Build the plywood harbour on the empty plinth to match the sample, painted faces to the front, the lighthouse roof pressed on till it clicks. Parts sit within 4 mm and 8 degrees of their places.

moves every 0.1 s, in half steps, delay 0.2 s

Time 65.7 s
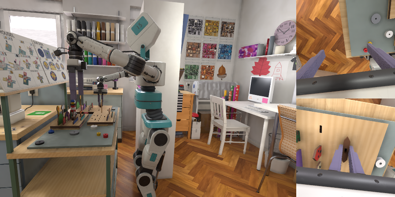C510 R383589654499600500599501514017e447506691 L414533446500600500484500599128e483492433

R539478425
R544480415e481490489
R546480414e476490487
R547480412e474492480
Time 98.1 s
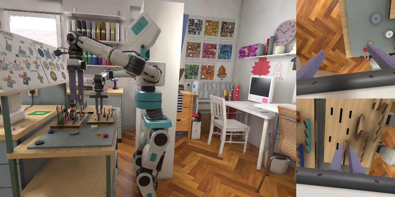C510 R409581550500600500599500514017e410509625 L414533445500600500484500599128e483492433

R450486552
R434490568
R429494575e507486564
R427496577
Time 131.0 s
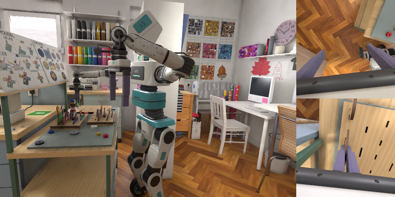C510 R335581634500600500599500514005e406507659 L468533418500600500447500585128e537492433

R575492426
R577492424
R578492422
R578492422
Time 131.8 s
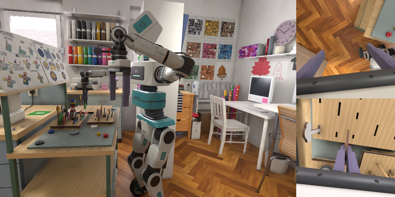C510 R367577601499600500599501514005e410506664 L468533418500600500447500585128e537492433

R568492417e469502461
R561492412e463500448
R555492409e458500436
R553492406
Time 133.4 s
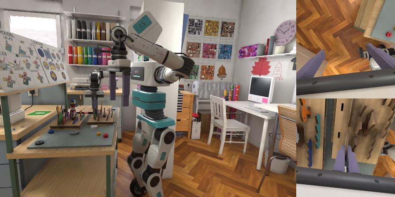C510 R403581545500600500599500514005e390510619 L469533418500600500447500585128e537493433

R500512500
R500510500
R500506500
hold
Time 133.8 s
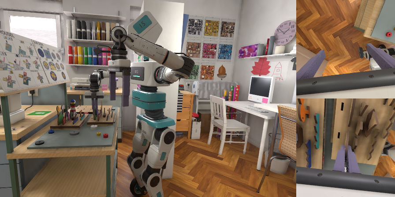C510 R403584545500600500599500514005e390511619 L469533418500600500447500585128e537493433

R500502500500500502500
hold
hold
R498508500
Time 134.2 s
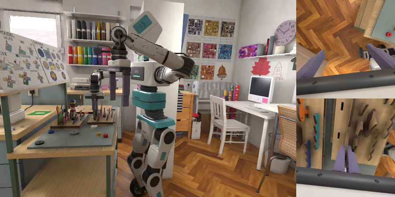C510 R403584545499600500599501514005e390511619 L469533418500600500447500585128e537493433

R498518500
R500516500
R500508500500500500510
R500504500
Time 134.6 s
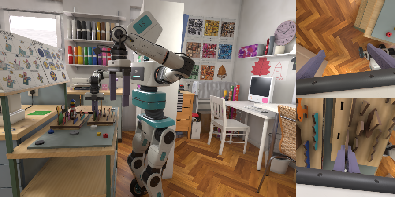C510 R403587545500600500599500514005e391512618 L469533418500600500447500585128e537493433

hold
hold
hold
hold
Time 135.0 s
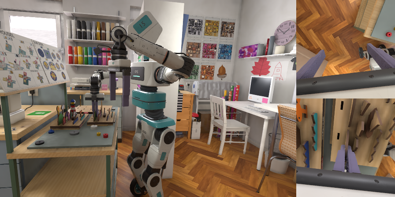C510 R403587545500600500599500514015e391513619 L469533418500600500447500585128e537493433

R500494500
R500470500
R500442500
R500420500
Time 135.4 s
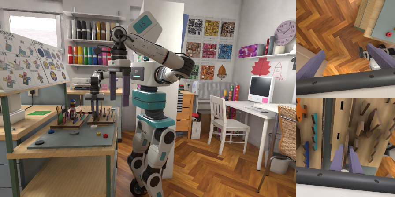C510 R403585545500600500599500514015e390512619 L468533418500600500447500585128e537493433

R495408503500500500509
R481414520
R463430537
R444448555502500502500
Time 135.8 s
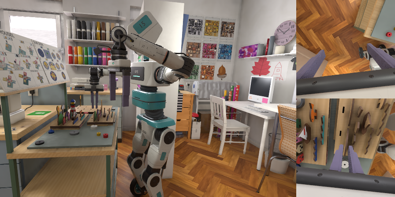C510 R401566546499600499599501514018e390504621 L469533418500600500447500585128e537493433

R430464565
R428470571500500502500
R427470573499500504500e520488561
R428470571e521486555
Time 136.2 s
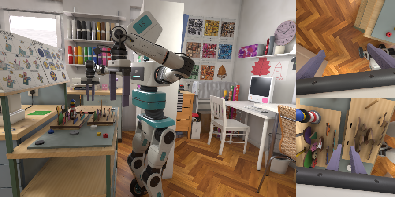C510 R387557560498600499599502514024e393501635 L468533418500600500447500585128e537493433

R426472570501500504500
R426474570
R426478570501500504500
R425494572
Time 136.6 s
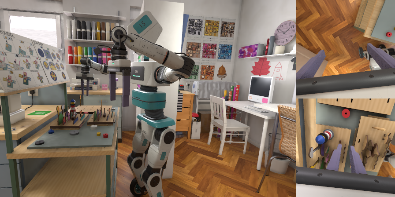C510 R371550576496600499599504515024e398499646 L469533418500600500447500585128e537493433

R425510572499502504500
R425520572499502504500
R425522572499500504500
R425522572501500504500
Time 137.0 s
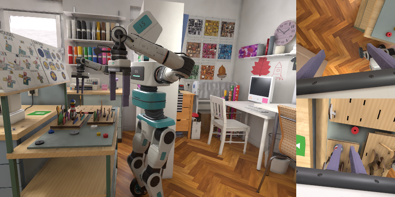C510 R355551592494600499599506514024e401500652 L469533418500600500447500585128e537493433

R428524571501500504500
R437536560499500504500
R449548547e505504505
R472550526501500504500
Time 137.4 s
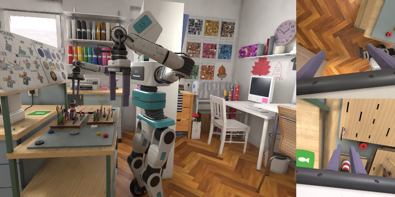C510 R339557607492600498599508514024e402502654 L469533418500600500447500585128e537492433

R491542507
R500526500
hold
hold
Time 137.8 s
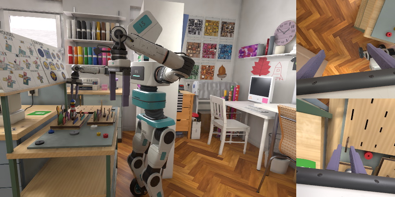C510 R336566610491600499599509514024e403504655 L469533418500600500447500585128e537492433

hold
R500514498501500496500
R500532498501500492500
R500552498501500490500
R500562500502500488500
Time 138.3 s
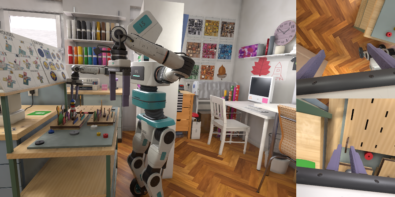C510 R336568610493600499599507514024e402504653 L469533418500600500447500585128e537492433

R500564500501500492500
R500564502501500494500
R500550500
R502532498
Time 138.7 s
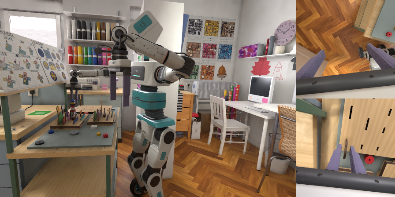C510 R336582610499600500599501514024e400508650 L469533418500600500447500585128e537492433

R500514498
R500506500
hold
R500500502500500500476
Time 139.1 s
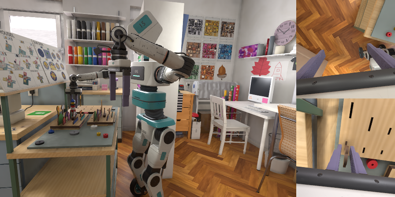C510 R336588610500600500599500514024e399510649 L469533418500600500447500585128e537492433

R500498502
hold
hold
hold
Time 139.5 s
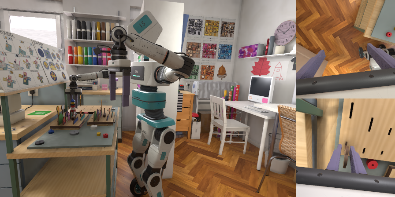C510 R336588610500600500599500514014e400510649 L469533418500600500447500585128e537492433

hold
R500496500
R500480500
R500462500
R500462500
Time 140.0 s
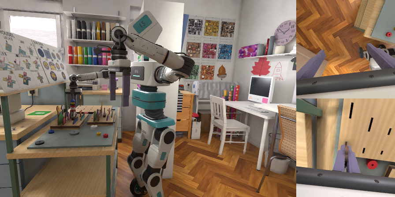C510 R336587610500600500599500514005e400509649 L468533418500600500447500585128e537492433

R505470495
R531484478
R560496460
R578498448
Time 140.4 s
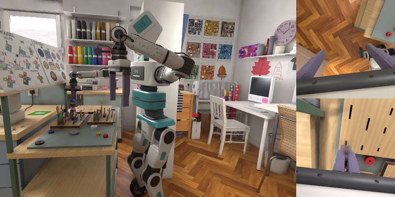C510 R337580609499600500599501514005e401508651 L468533418500600500447500585128e537492433

R584496445
R584496445
R585496443
R585496443e497494495
